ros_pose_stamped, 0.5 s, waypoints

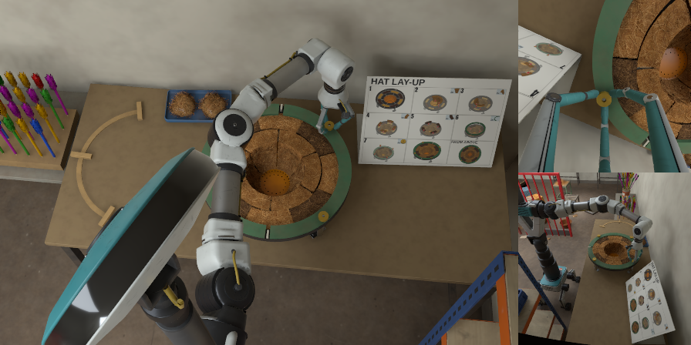R -125 -861 139, 0 0 -100, 100 4 0, 23, tips 0 -19 199, 15 7 199, -16 9 199. Base. Camera -141 179 1748, 11 -46 -88, -98 -18 -2
pose: {position: {x: -0.1254, y: -0.8605, z: 0.1389}, orientation: {x: -0.694, y: -0.720, z: 0.001, w: 0.001}}
gripper: {position: 0.0233}
thumb: {thumb_x: 0.0000, thumb_y: -0.0189, thumb_z: 0.1986}
index: {index_x: 0.0151, index_y: 0.0075, index_z: 0.1985}
middle: {middle_x: -0.0159, middle_y: 0.0093, middle_z: 0.1990}
base: {forward: 0.0000, left: 0.0000, turn_left: 0.000}

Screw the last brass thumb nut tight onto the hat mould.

pose: {position: {x: -0.1255, y: -0.8594, z: 0.1405}, orientation: {x: -0.989, y: -0.145, z: 0.001, w: 0.002}}
gripper: {position: 0.0088}
thumb: {thumb_x: 0.0000, thumb_y: -0.0109, thumb_z: 0.1966}
index: {index_x: 0.0059, index_y: 0.0051, index_z: 0.1955}
middle: {middle_x: -0.0054, middle_y: 0.0002, middle_z: 0.1950}
base: {forward: -0.0003, left: 0.0000, turn_left: 0.000}
